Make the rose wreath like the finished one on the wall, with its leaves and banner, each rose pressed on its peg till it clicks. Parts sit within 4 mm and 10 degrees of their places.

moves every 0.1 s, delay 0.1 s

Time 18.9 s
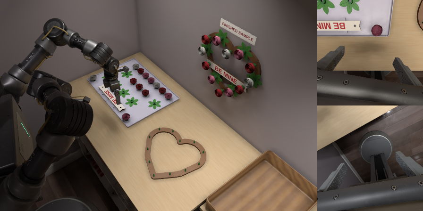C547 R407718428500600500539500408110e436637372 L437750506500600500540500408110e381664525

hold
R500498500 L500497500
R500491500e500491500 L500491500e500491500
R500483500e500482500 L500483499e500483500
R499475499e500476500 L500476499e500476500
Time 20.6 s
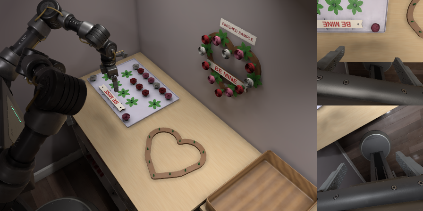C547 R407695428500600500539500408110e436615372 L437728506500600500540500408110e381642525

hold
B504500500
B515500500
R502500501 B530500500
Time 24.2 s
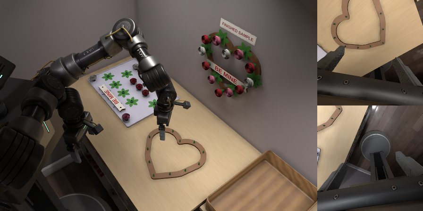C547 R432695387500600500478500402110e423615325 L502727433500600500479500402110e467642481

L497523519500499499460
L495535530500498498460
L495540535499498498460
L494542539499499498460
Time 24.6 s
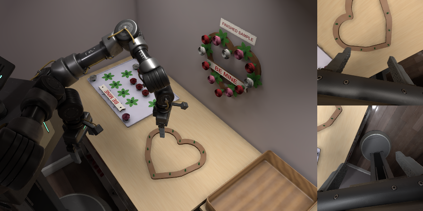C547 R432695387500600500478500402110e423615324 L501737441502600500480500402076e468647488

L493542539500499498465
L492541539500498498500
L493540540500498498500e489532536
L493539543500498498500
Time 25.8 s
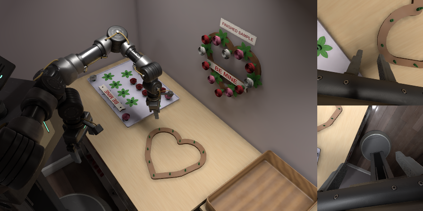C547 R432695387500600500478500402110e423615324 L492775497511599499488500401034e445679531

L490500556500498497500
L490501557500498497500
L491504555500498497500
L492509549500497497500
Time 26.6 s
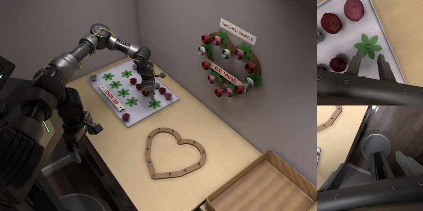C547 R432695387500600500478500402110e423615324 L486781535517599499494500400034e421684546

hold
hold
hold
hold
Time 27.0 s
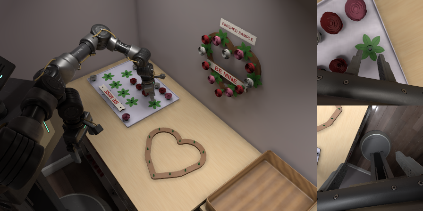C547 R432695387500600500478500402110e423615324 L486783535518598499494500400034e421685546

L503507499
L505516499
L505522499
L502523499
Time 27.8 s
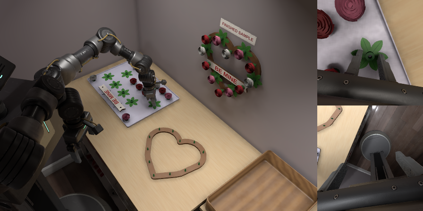C547 R432695387500600500478500402110e423615325 L488794535517598499494500400034e427687543

hold
L500500500500500500466
hold
hold
hold
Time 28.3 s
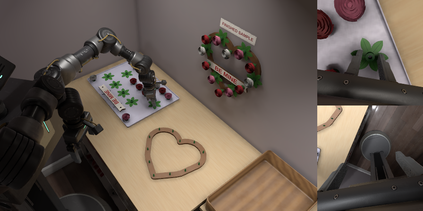C547 R432695387500600500478500402110e423615325 L488795535517598499494500400028e428688543

L499500499
hold
hold
L500500500
hold
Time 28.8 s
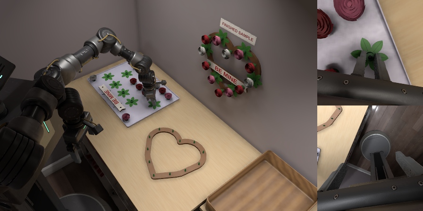C547 R432695387500600500478500402110e423615325 L488795535517598499494500400018e428688543

hold
L500486500
L502472498
L511466486500501500500
L520470471
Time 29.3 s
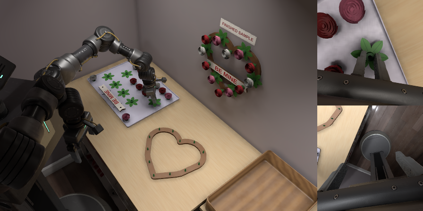C547 R432695387500600500478500402110e423615325 L489788534518598499494500400018e425686544

L530480459500502501500
L534491455e539493477
L535498454500502500500e543495474
L535499453
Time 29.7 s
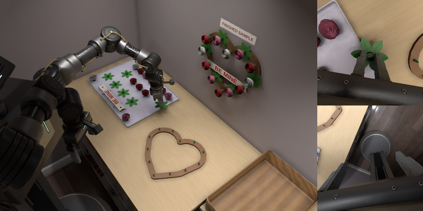C547 R432695387500600500478500402110e423615325 L500781518517599499492500400018e435684539

L533500453
L534499452500502500500
L534500453
L535500453500502500500
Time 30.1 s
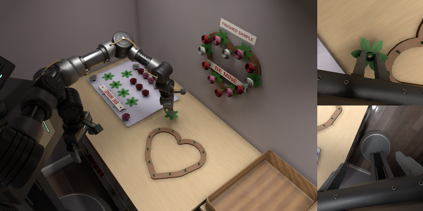C547 R432695387500600500478500402110e423615325 L514780499517599498490500401018e451683526

L534500454e534501457
L534499453500502499500
L534500453500502499500
L533502454
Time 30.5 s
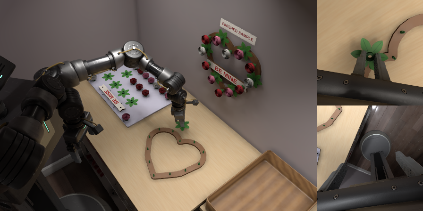C547 R432695387500600500478500402110e423615325 L528781480517599498487500401018e465684508

L531504458500501500500
L526507465500501500500
L518510476
L510511486500501499500
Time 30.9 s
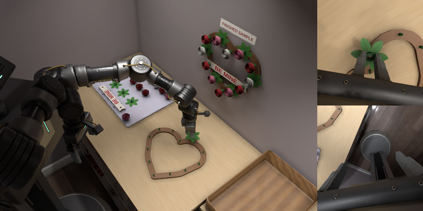C547 R432695387500600500478500402110e423615325 L540783464516599498486500401018e475688487

L504507495
L501503499
hold
hold
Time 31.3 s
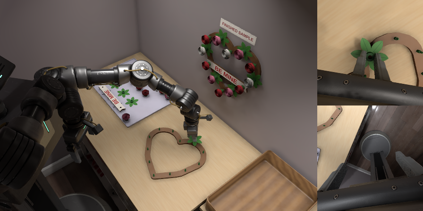C547 R432695387500600500478500402110e423615325 L541786462517598497485500401018e476692481

hold
L500503500
L501507500
L501510500
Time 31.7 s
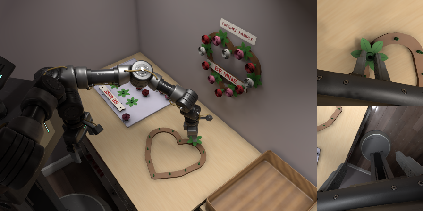C547 R432695387500600500478500402110e423615325 L541786462517598497485500401018e476692481

L500510500
L500509500
L500506499
hold
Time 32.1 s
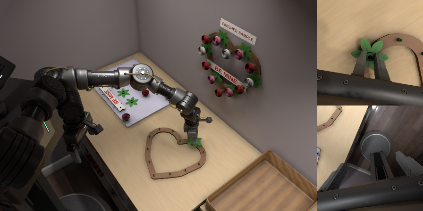C547 R432695387500600500478500402110e423615325 L542790462517598497485500401018e476695479

L499502500
hold
hold
hold
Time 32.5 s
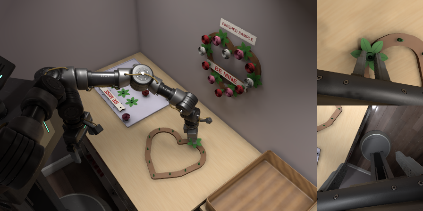C547 R432695387500600500478500402110e423615325 L542791462517598497485500401018e476696479

L500504500
L500508500500500500513
L500507499
L500503499
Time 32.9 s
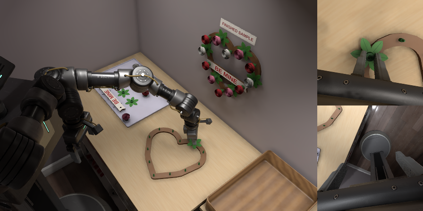C547 R432695387500600500478500402110e423615325 L542793462517599497485500401018e476697478

hold
L499497501
L498485502
L496473506500499500500e498476518
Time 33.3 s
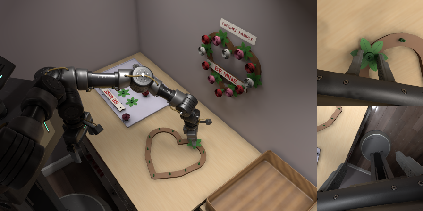C547 R432695387500600500478500402110e423615325 L541793462517598497485500401031e476697478

L486470519500496499500
L475475534500494499503
L468484544500493499500
L467492546499493499500
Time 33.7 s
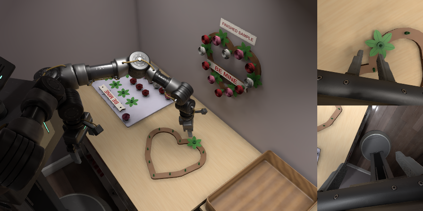C547 R432695387500600500478500402110e423615324 L535782471519598499491500400031e473688493

L465497547500492499500
L466499546500492498500e468495549
L466499546500492498500e466494545
L465500546500492499500
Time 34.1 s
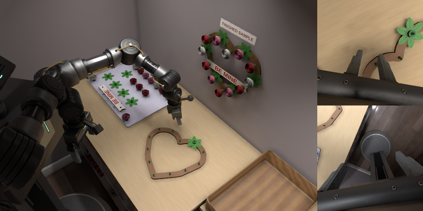C547 R432695387500600500478500402110e423615324 L521781490521598501502500400034e461685515

L465500547500492499500
L465500548500492499500
L466500547500492499500
L466500546500492499500
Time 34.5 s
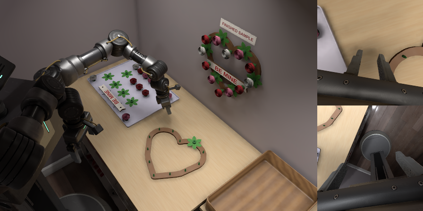C547 R432695387500600500478500402110e423615324 L507780509523597503513500401034e445684531

L466500546500492498500
L465500546501492498500
L465500547501492499500
L465499547500492499500
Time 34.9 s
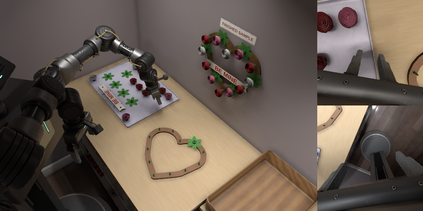C547 R432695387500600500478500402110e423615324 L493780528525597506524500403034e428685543

L466500547500492499500
L465500547501492498500
L465500546501492498500
L466499546501492498500e459501508
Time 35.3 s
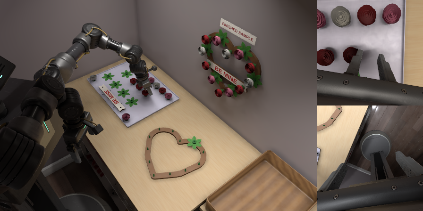C547 R432695387500600500478500402110e423615324 L479781548526596510535500406034e410685550

L466499546501492499500e462503506
L465500547501492499500e463505504
L465500547501492499500e466502503
L466500546501493498500e471500502
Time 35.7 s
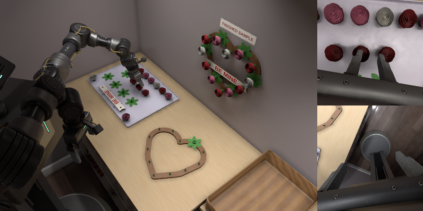C547 R432695387500600500478500402110e423615324 L465780567526595513546500411034e394686553

L466500546501493499500e473500500
L466499547501492499500
L465500547501492499500
L465500546502492499500
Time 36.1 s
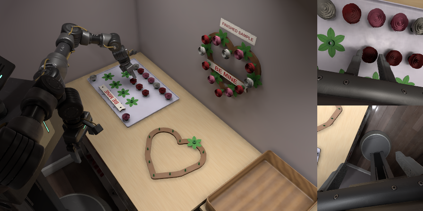C547 R432695387500600500478500402110e423615324 L452780586527595517555500416034e383686553

L469502541502493498500
L472504537501493499500
L481506527501495499500
L488506517
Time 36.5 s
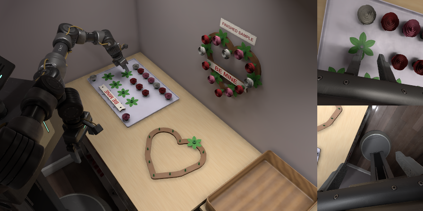C547 R432695387500600500478500402110e423615324 L439782602526594521563500422034e378686553

L495504507501499500500
L498502502
hold
hold
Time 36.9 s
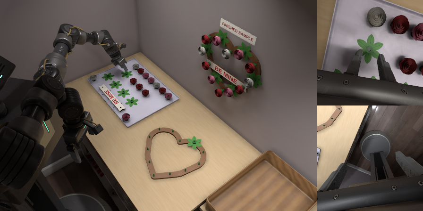C547 R432695387500600500478500402110e423615324 L437783605526594522564500423034e379687553

hold
L504506504
L507513507
L507519506
L504522503
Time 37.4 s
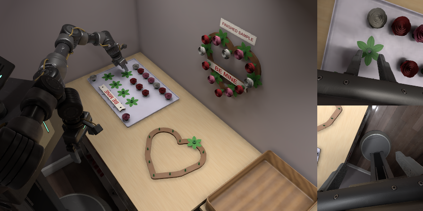C547 R432695387500600500478500402110e423615324 L438786607526594522564500423034e382689553

L501519501
L500512500
L499506500
hold
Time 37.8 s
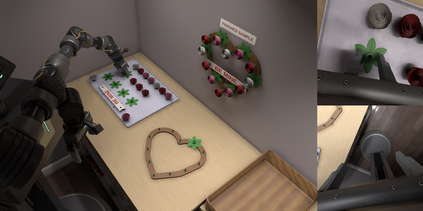C547 R432695387500600500478500402110e423615324 L440793608526594522564500423034e388692553

hold
hold
L500500499500500500465
hold
L500500500
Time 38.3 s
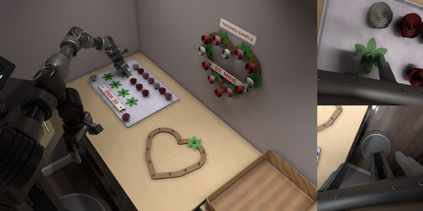C547 R432695387500600500478500402110e423615325 L440794608526594522564500423034e388692553

hold
L500500500
hold
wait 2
L500485500
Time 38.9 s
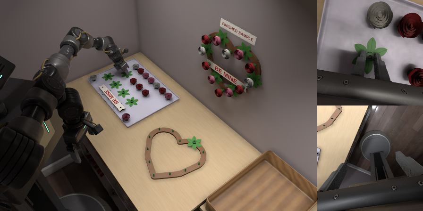C547 R432695387500600500478500402110e423615325 L440794608526594522564500423019e388692553

L502471497
L510466482499503500500
L520470465500507500500e482492501
L528480454500510500500e488496500
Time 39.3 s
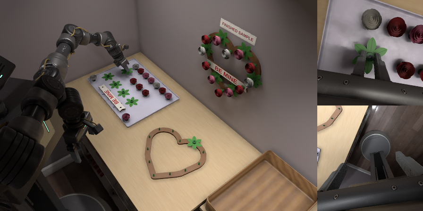C547 R432695387500600500478500402110e423615325 L442784603527594521562500421019e383688553

L531491450500511500500
L532498448499512500500
L532500448499512500500
L532500447500512500500
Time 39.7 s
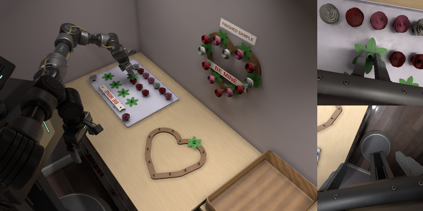C547 R432695387500600500478500402110e423615325 L454780583530594517549500413019e381687553

L531499447500511500500
L531499447500511500500
L531500448499511500500
L532500448499512500500
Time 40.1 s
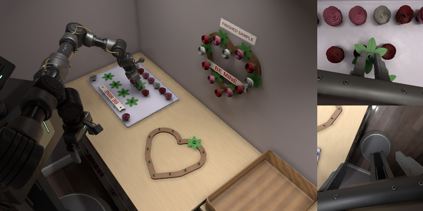C547 R432695387500600500478500402110e423615325 L467780561532594512534501406019e389686553

L531500448500512500500
L531500447500511500500
L531500447500511500500
L531499447499511500500
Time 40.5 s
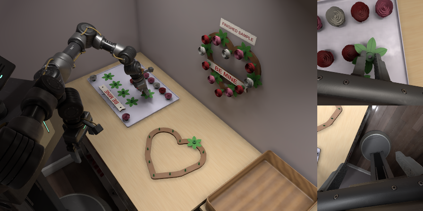C547 R432695387500600500478500402110e423615325 L480780540533594507519500402019e402685552

L531499448499511500500
L531500448500512500500e544498486
L531500448500512500500e547496481
L531499448500511499500
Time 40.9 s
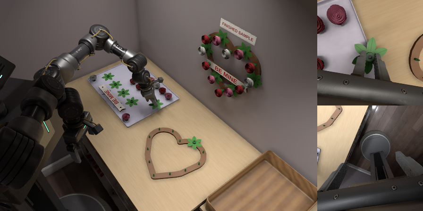C547 R432695387500600500478500402110e423615325 L492780519534594501502500400019e420685547

L530499448500511500500
L530500448500511500500
L531500447500511500500
L531500447500511500500
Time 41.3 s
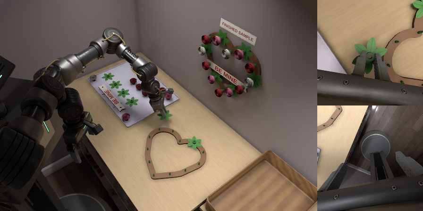C547 R432695387500600500478500402110e423615325 L505780498534594496487500401019e438685537

L531499447500512500500e540498466
L530499448500512500500e537498464
L530499448500511500500e535498462
L530500448500511500500e533500459
